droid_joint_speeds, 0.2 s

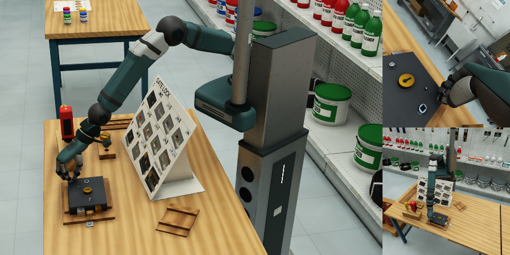R joints -76 61 79 2 0, 210 672 58, 0 2 -100, 24 97 2, 4, tips 16 35 125, 24 52 126, 6 55 125. Torso joints 695. Base. Camera -1122 1404 1080, 63 -61 -48, -68 -73 3

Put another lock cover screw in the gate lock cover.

[-0.01, -0.01, 0.02, -0.01, 0.01, 0.97, 0.000, 0.000, 0.000, 0.000, 0.000, 0.000, 0.000, 0.000, 0.000, 0.000, 0.000, 0.000, 0.00]
